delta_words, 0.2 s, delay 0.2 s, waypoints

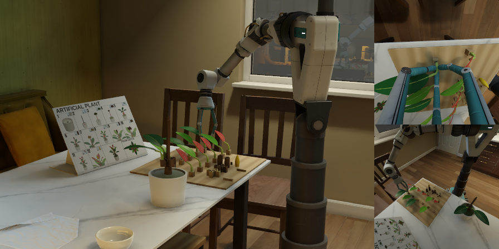R 86 628 2467, -3 96 -27, 51 -22 -83, 4, tips 0 -7 199, 8 5 199, -8 5 199. Base. Camera 698, 0 22 98, 100 -1 0

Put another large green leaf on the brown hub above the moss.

R up 10 tipaway 0 close 4t500507498i491494497m508495496 B500501500
